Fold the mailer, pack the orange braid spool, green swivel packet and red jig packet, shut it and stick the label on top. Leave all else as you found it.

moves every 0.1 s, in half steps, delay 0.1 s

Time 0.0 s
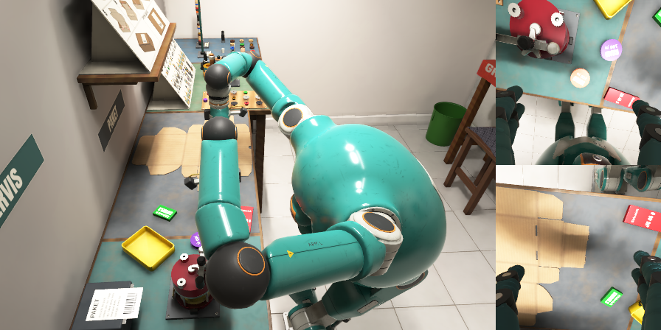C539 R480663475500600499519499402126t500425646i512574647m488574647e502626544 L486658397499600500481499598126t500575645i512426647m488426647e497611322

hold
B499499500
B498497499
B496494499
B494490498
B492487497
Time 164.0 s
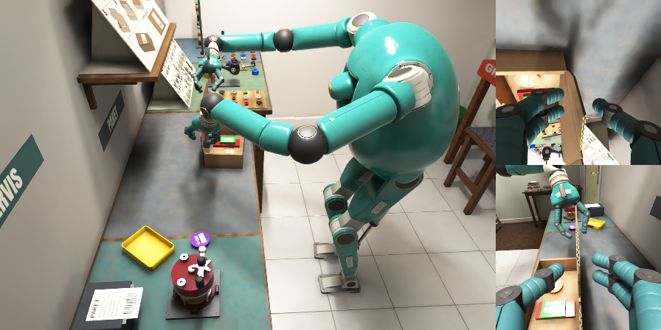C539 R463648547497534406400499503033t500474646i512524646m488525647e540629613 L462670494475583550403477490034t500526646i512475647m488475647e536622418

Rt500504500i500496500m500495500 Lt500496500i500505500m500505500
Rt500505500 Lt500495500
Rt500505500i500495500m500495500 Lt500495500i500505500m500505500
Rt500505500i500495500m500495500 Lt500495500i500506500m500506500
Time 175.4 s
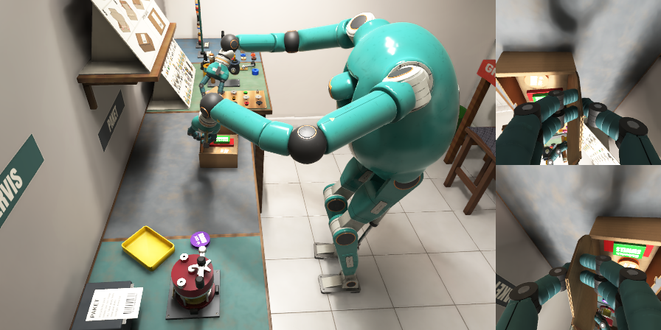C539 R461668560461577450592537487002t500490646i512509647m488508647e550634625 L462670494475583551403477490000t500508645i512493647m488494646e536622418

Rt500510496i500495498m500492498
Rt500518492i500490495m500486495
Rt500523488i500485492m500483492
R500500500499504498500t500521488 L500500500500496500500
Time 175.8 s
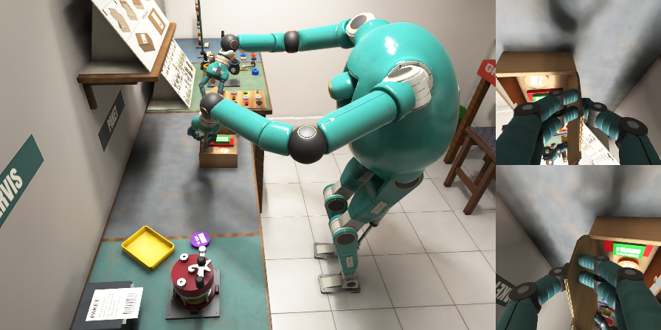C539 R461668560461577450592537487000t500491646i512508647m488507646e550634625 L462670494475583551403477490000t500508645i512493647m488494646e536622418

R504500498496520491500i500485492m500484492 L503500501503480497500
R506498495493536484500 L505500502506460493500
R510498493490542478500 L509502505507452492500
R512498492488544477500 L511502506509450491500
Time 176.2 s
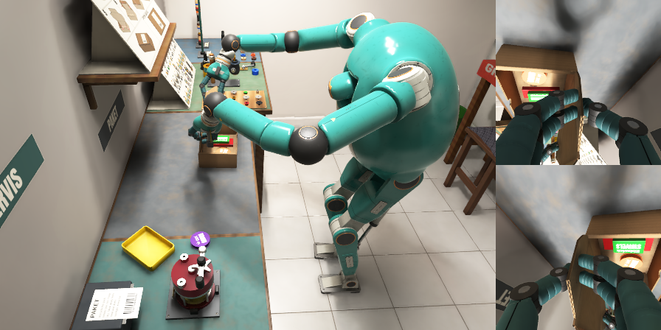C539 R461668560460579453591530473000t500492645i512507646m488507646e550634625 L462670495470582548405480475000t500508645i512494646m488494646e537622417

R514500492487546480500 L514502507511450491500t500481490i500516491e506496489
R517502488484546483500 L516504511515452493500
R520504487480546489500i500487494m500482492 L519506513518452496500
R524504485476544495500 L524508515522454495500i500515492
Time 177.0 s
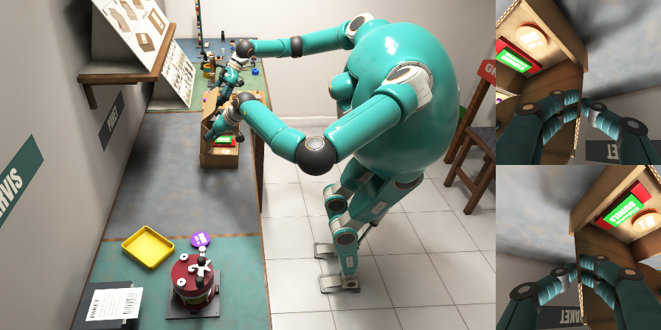C539 R468670556447576462557498418000t500493645i512507646m488507647e555642627 L469671498446575538444502417000t500508645i512495646m488494647e541627413

R501498478468540492500t500519490i500486493m500482490 L501504522532460492500
R503498477469540494500 L501504522531460495500
R505502478471540500500 L505506522528460498500
R508504479475540509500 L507510521523460507500
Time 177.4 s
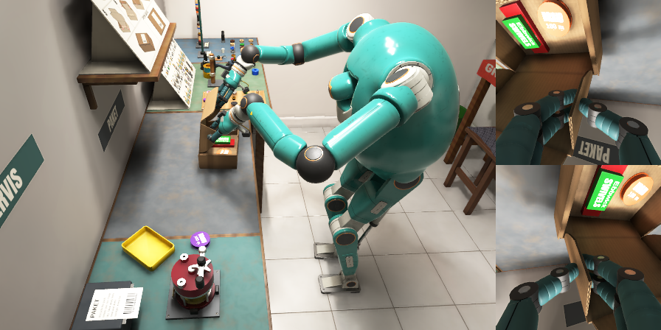C539 R469669552440571463528476407000t500493644i512507646m488507647e557649623 L470671502439570536472524407000t500508644i512494646m488494647e543635415

R519514483483524525500 L518518516515476524500t500483491m500518490
R528522490492506541500t500518491i500484492m500481489 L527530507507494541500
R535530495498494549500 L534540502500504548500
R536534497503490551500 L536544502493508547500
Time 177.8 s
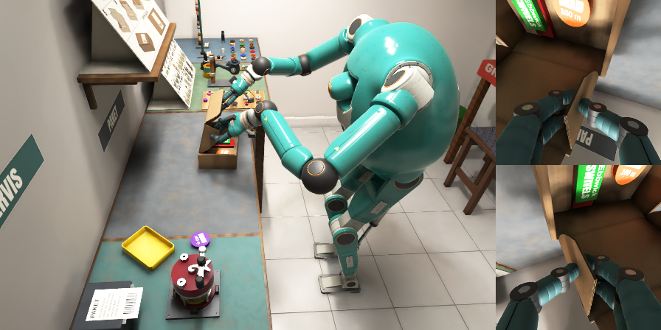C539 R472672550423556468515468407000t500493644i512508647m488507647e567661621 L472673504422554532484533407000t500507644i512493647m488493647e549648417

R529528500516490541500 L526536499481508537500
R518516501526494528500 L515526495472504526500
R506508499520498515500 L505514496480502513500
Rt500517492 L502510499
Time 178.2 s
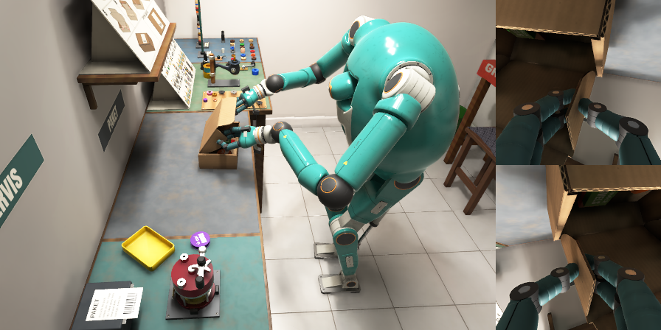C539 R477677551412535469527484405000t500493644i512508647m488507647e582670622 L478678503411534531473516405000t500507644i512493647m488494647e559659416

Lt500484493i500518491
R501500497501498502500
hold
hold
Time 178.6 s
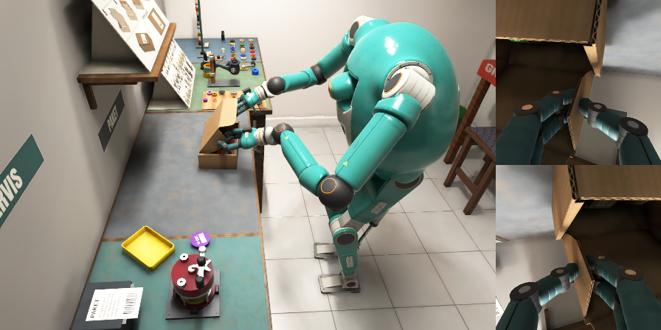C539 R477678551411534470527487405000t500493644i512508647m488506647e582671621 L478679503411533530473513405000t500508644i512493647m488494646e559659416

Rt500513494i500487494m500485493
R502498499t500504498i500495498m500495498
Rt500499500i500501500m500501500
R504498500t500498500i500502500m500502500
R530488508t500497500i500504500m500503500
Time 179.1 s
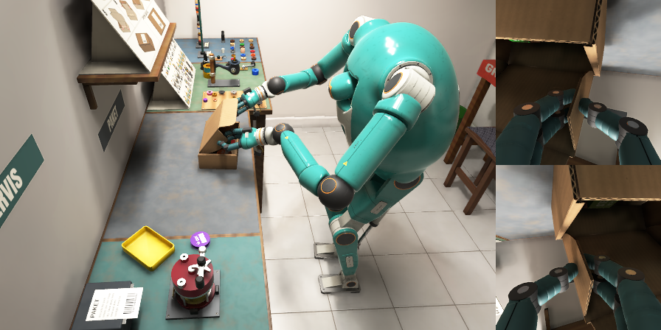C539 R478678551411534470527487405000t500491645i512509647m488508647e583671622 L478679503411533530473513405000t500508644i512493647m488494646e559659416

R558478518t500497500i500504500m500504500
R562474521497502497500t500488500i500511500m500513500
R548476520491508491500t500484500i500513500m500513499
R532474517478518479500t500488500m500514498
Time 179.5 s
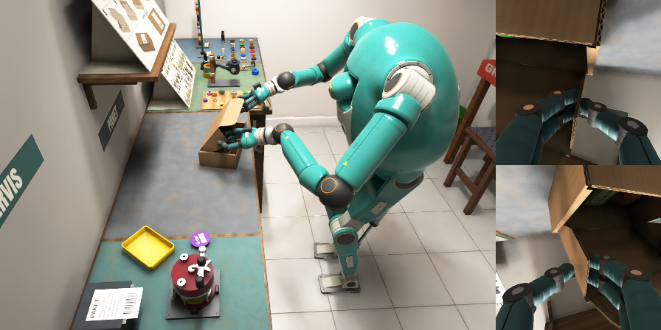C539 R489673555411535470526485405016t500483645i512516647m488516648e589670627 L478679504411533530472513405000t500508645i512495646m488493647e559659416

R523472516466526469500i500507499m500510498
R518472516460532465500i500504499
R514472518460534465500
R512470517460534465500i500499499m500492499
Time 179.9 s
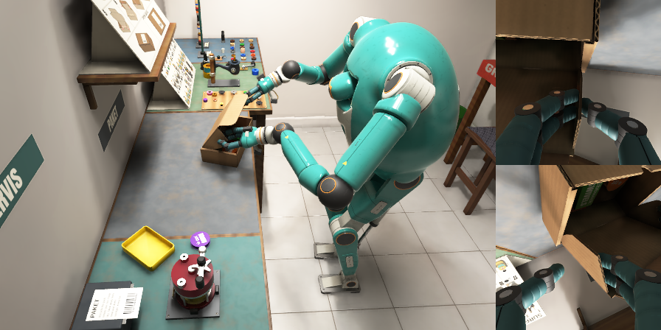C539 R494668557415548476502458409041t500474645i512528647m488536647e589672624 L479678504411533531471513405000t500508645i512494646m488493647e559659416

R510468517458532466500i500497499m500487498 Lm500520489
R506466519458534464500m500481497
R503464521458536464500i500497499m500476496 Lt500483490i500518492m500519491
R499462518462538464500i500498500m500472494
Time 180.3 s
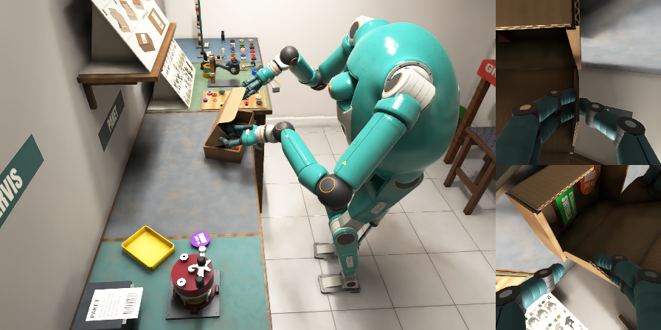C539 R497662559428565478465437430043t500474645i512526646m488543648e579674613 L479677506411532533470514406000t500505644i512490647m488489648e558659416

R493460514467540465500m500469493e430480457 Li500519492
R477456497476542460500m500468492e399448466
R461454471484542455500m500470491e373412471
R445458437489538450500m500497500e364378471 Lt500481489m500516493
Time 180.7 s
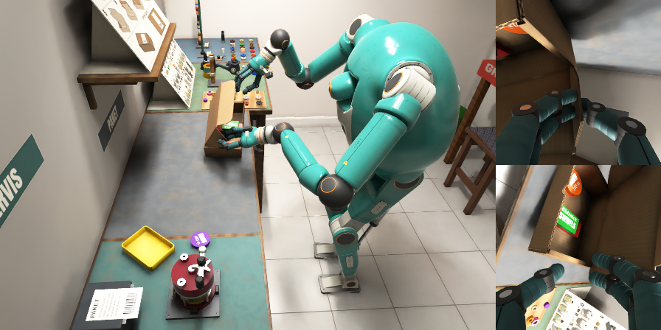C539 R494656558442580482434442452028t500474645i512525646m488515643e565669607 L479679504411533531472513405000t500506644i512492647m488492647e559659416

R436458426491538451500m500510504e378358467
R438464425491538451500m500514505e401366450
R443474427492536453500m500510503e425386431
R457488434496534458500e449408424
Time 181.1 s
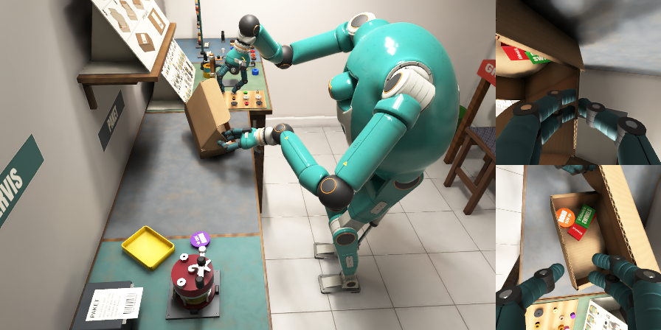C539 R483648543472595489408470477031t500474645i512524646m488521645e539641598 L478679503411533530473513405000t500506644i512492647m488491647e559659416

R471500445501532462500e465426428
R482522455508528470500e478442437
R490540463514524476500e486456445
R495530478510516487500e493474466
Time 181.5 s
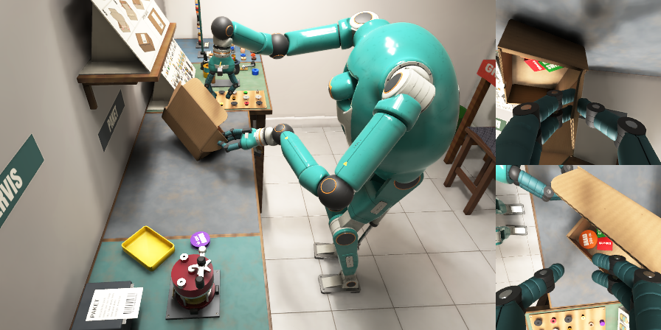C539 R478650531496600497400496498032t500474645i512524646m488524646e530624583 L478680503411533530473512405000t500505644i512491647m488491647e559659416

Lt500483490i500519490
Ri500500501
hold
hold
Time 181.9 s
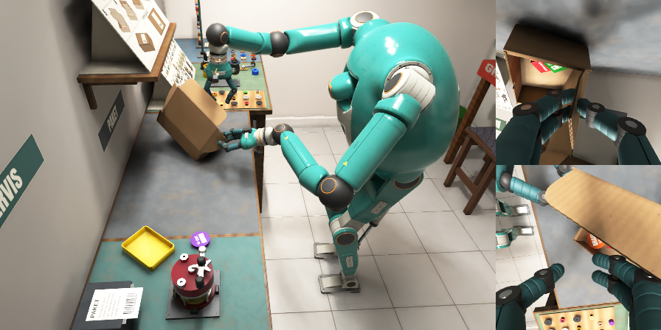C539 R477652530500600500400500503033t500474645i512525647m488524646e529620578 L478680503411533530473512405000t500505643i512491647m488491647e559659416

R507506506497500499500e501504517
R517510510494500501500e502508539
R522514514494500501500e504510549
R524514514493500499500i500500499e506508548
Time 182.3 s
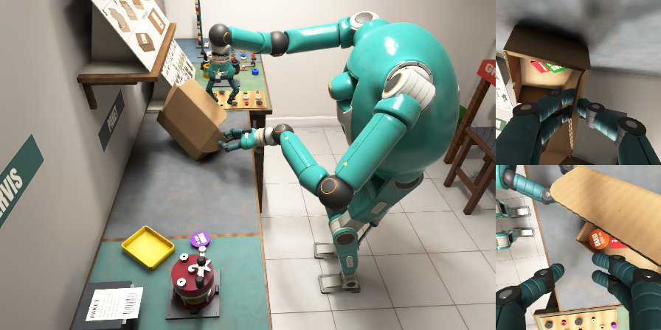C539 R480654531500600497400500503033t500474645i512524647m488524646e529621582 L478680503411533530473512405000t500505643i512491647m488491647e559659416

R523516512491500500500e507506545 Li500520490m500514494
R524516509491500500500e509504544
R524516509493500499500e510500542
R525518506493500499500e509500540
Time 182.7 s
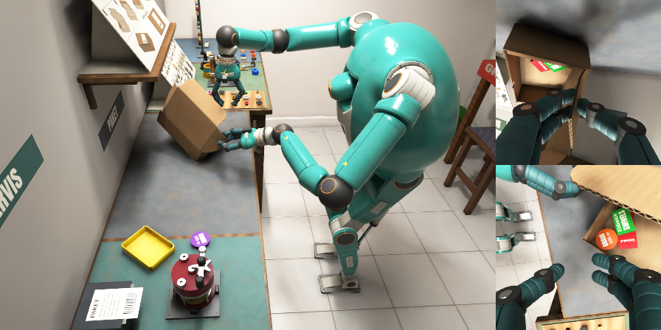C539 R485657533500600491400500503032t500474645i512524646m488524646e531622592 L478679503411533530473512405000t500505643i512491647m488491648e559659416

R524516505493500499500e509508535
R524518505493500499500e511518530
R524518505494500501500
R523516503492500501500
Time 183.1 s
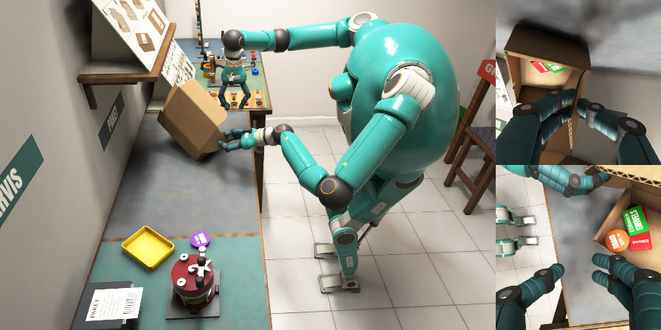C539 R490661534500599487400500503033t500474645i512524646m488524646e533624600 L478680503411533530473512405000t500505643i512491647m488491648e559659416

R522518501493500499500
R523516498493500499500
R516510497
hold
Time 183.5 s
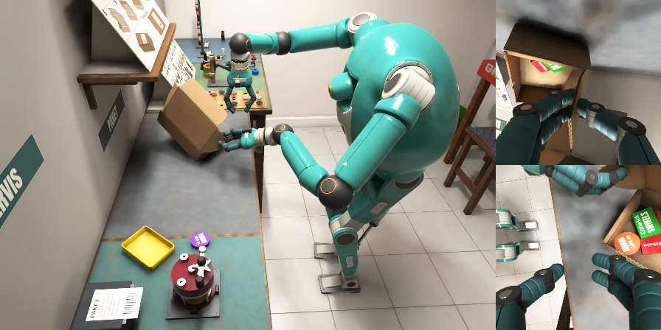C539 R495664534500598481400500503033t500474645i512524646m488524646e536629605 L478680503411533530473512405000t500505643i512491647m488491648e559659416

hold
R505500520503482507500 L493494499495506494500
R509500540507464515500 L487484495492514486500
R511500550509458516500 L481480493492516482500
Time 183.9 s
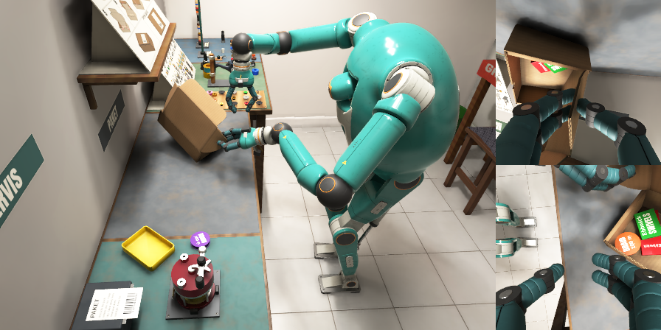C539 R496664537497598483400496495033t500474645i512524646m488524646e537629607 L477679503413537532470511405000t500505643i512492647m488491648e558658415

R510500548509460516500 L481484493494516481500i500521489m500514494
R509500544509460516500 L480486489494518483500
R507500541508458514500 L480484489494518483500
R506500537508458514500 L480484489494516483500
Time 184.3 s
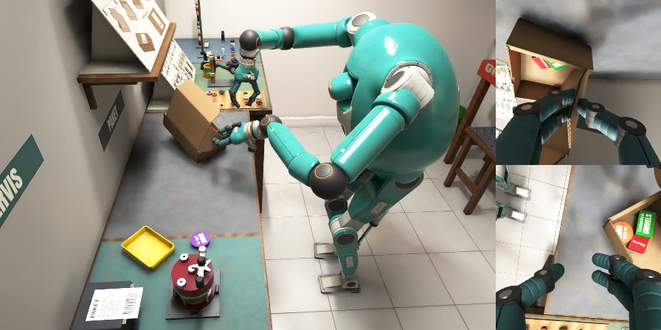C539 R498664547490599487408486464033t500474645i512524646m488524646e541628616 L473675502423549540459511409000t500505643i512492647m488491648e551644410

R504498533509460516500 L481486491494516483500
R502498528509460516500 L481488493494518483500
R497498523507460516500 L480488494494518483500
R496500520507458516500 L480490494493518484500
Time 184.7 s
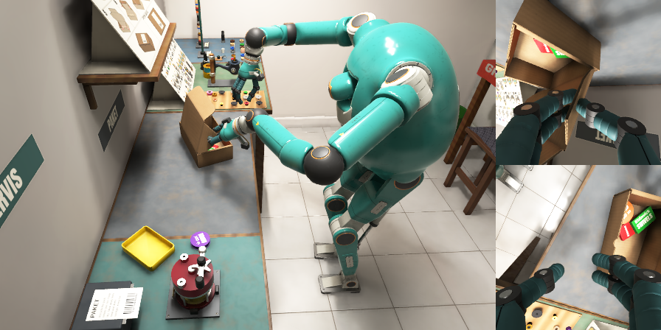C539 R498664554482598489425479437033t500474645i512524646m488524646e545626623 L469673500435560547449512415000t500505643i512493647m488490648e546630408

R496498520509458516500 L481488497493518484500
R496496520509460516500 L482488499493518484500e477442517
R495494518509460516500 L483488501493518485500e479452521
R493494519509460516500 L483490501492518486500
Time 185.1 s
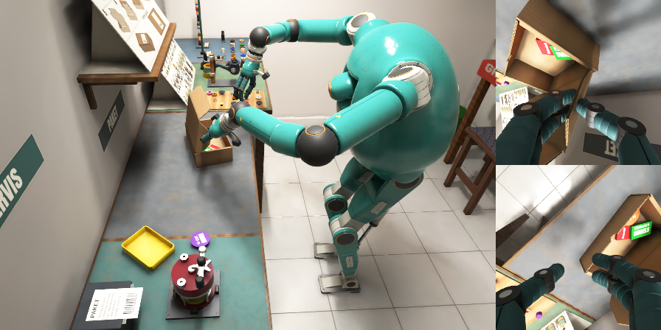C539 R497663558473596488451476416033t500474645i512524646m488524646e549624629 L465671499449570551440513421000t500505643i512493647m488490648e541617410

R493494519509460516500 L486494502492518486500
R490490517507458516500 L488494503492520488500
R489488514507458516500 L490494502493522490500
R488488512509460516500 L497496497496524495500
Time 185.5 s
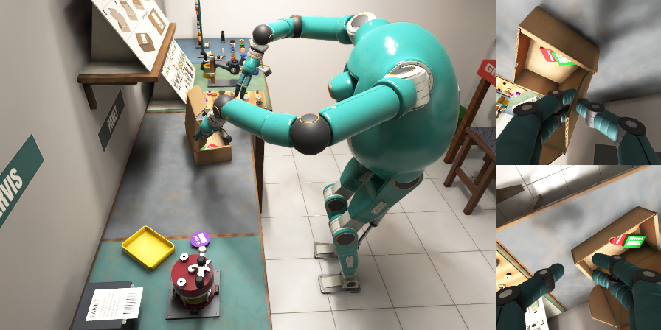C539 R495662562466593485482477404033t500474645i512524646m488524646e553621634 L463670500464577553430515430000t500505643i512492647m488490648e537613415

R486488513509460516500 L500498489497524499500
R486488513509458516500 L502502486499524498500
R483486512507458516500 L501500488500524500500
R481484511507460516500 L501500488498524501500
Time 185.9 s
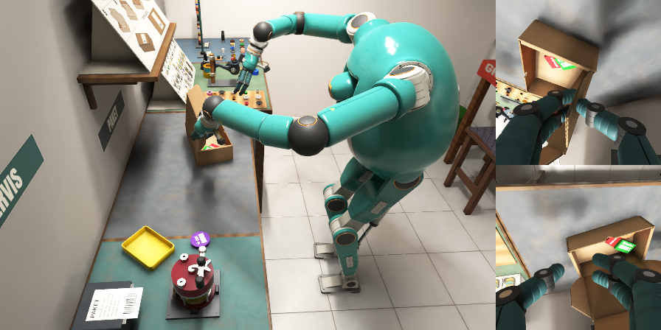C539 R492659564460589479514484402033t500474645i512524646m488524646e557619638 L463670498475578557419516443000t500505643i512492647m488490648e536615417

R480484509509460516500 L500498489498526501500
R478484505509458516500 L500498489498526501500
R476482504509458516500 L501500488497524499500t500484492i500521489
R475480503509460516500 L502500490499524498500e491500515
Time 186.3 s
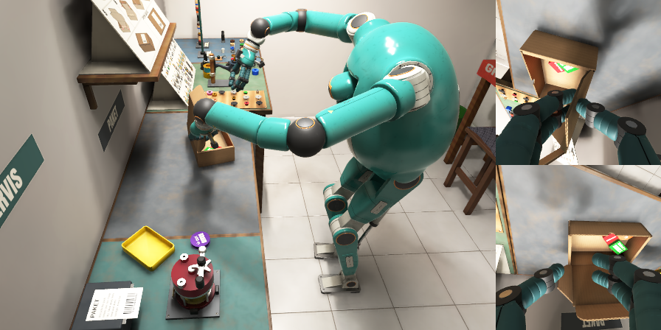C539 R487655565457586472545493411033t500474645i512524646m488524646e559617640 L463670496486578560410515459000t500505643i512492647m488490648e535617419

R474480501507460516500 L503498492500526500500e490500517
R471482500507458516500 L502500490498526501500
R471480500509462516500 L501496493498522501500
R481490497506476508500 L503500497500514500500
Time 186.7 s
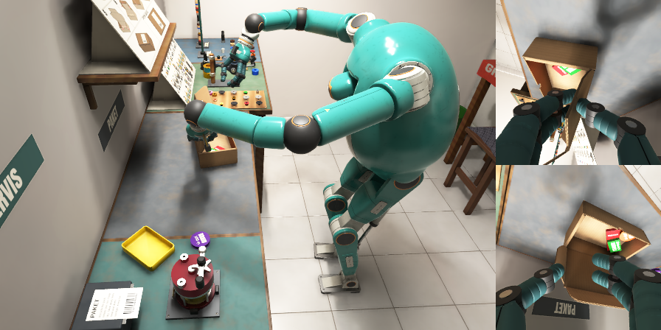C539 R481651566457582463570505428033t500474645i512524646m488524646e559615640 L464669494497579562404515477000t500505643i512492647m488490648e533618423

hold
hold
L500500500
R496502502 Lt500488494i500516492m500511496
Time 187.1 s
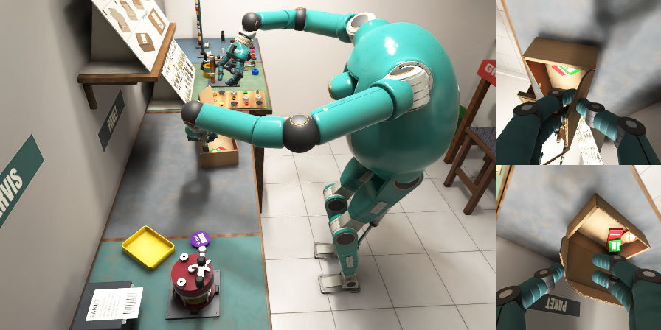C539 R480650565457582462574508433033t500474645i512524646m488524646e558615639 L464670493500579562403515481000t500505643i512492647m488490648e532618424

R477510497498496501500 L498502501t500496498i500506498m500504499
R456520494497490499500 L500504500t500501500i500499500m500499500
R446526491497488497500 L500504500t500502500i500498500m500498500
R443524490497488497500 L499502498t500503500i500497499m500497499
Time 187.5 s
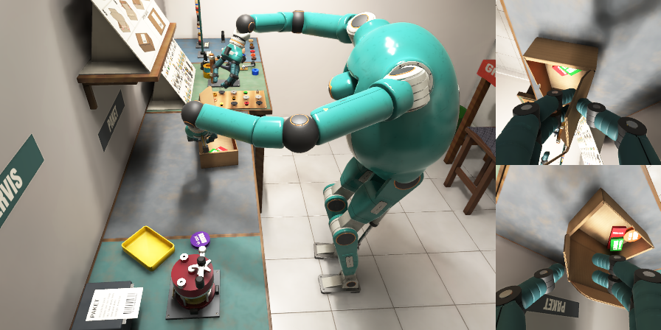C539 R473652564460582459577506437033t500474645i512524646m488524646e556617637 L464670493500579562403515481000t500506644i512490648m488489649e532619425

R445524490497488499500 Lt500504500i500497499m500496499
R448522492497490499500 L500494496t500515501i500488499m500489499
R468514497499494498500 L499468474t500522501i500481499m500483499
R488504499500498500500 L499442454t500526501i500476499m500479499
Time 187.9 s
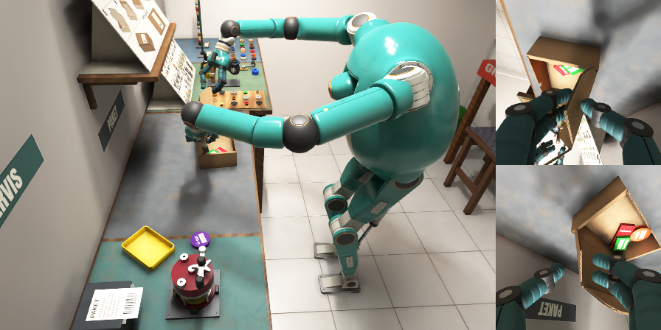C539 R462657562465581453582503443033t500474645i512524646m488524646e548621628 L464669492500579562403515481015t500515644i512483647m488482648e532618425

L502442455t500528501i500474500m500476500
L509462472499496498500t500529500i500473500m500472499e512474473
L526482490497484497500t500527500i500472500m500471499e524478456
L549498507495470494500t500529500i500474500m500471499e538480439
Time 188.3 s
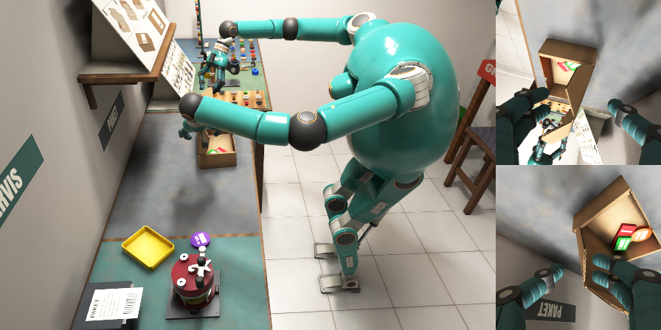C539 R462658562465581453583504444033t500474645i512524646m488524646e547622627 L465659485498579561404515478078t500549646i512453647m488454647e534613419

L577504516494464492500t500523499i500479499m500479499
L597510520494466492500
L594506524495466494500i500491499m500492499
L580510523494466492500t500502499i500495499
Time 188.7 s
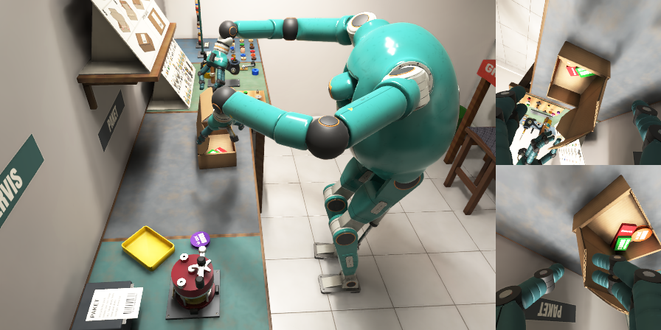C539 R462657562465581453583504444033t500474645i512524646m488524646e547622627 L482660487486582555413517453126t500575645i512429646m488428646e544608405

L552508518496466491500
L526510515496464491500t500501500
L511514519494464492500e487484515
L505514526492466493500
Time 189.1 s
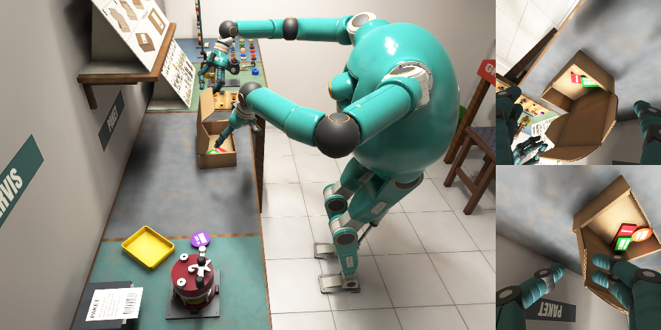C539 R462657562465581454583504444033t500474645i512524646m488524646e547622627 L491662491477585547430519431126t500577645i512425646m488424646e548604401

L501516532492466493500
L499522538494464492500
L496520541495464494500
L495520544495464494500
